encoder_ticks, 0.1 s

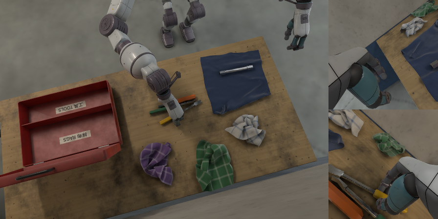R joints 97 41 -45 76 54 -71 11, 959 -338 821, 0 -1 -100, 98 18 0, 19, tips 22 37 153, 30 75 155, 6 78 154. L joints 85 47 -25 109 50 -90 25, 804 309 934, 8 -1 -100, -99 14 -8, 36, tips 21 -30 153, 30 -86 155, 6 -86 154. Torso joints 282. Base. Camera 1279 -448 2020, -29 5 -96, 30 95 -4
3155,2515,1536,2911,2663,1237,2179,19,22,37,153,30,75,155,6,78,154,3014,2581,1766,3285,2616,1027,2328,36,21,-30,153,30,-86,155,6,-86,154,282,0,0,2048

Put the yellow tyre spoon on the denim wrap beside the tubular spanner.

3155,2515,1535,2911,2663,1237,2178,18,22,36,153,30,76,154,6,74,154,3014,2581,1766,3285,2616,1027,2328,36,21,-29,153,30,-87,154,6,-87,154,282,0,0,2048
